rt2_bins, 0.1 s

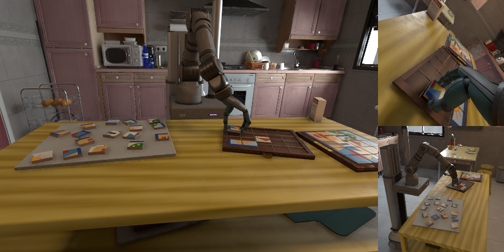R 480 114 856, -2 -6 -100, 30 95 -7, 41, tips 13 11 104, 17 64 105, 3 65 105. Base. Camera 1129 -132 1095, -94 12 -33, 12 99 2

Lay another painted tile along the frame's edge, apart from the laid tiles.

0 129 128 126 129 129 127 173 128 128 128 128 128 128 128 128 128 128 128 128
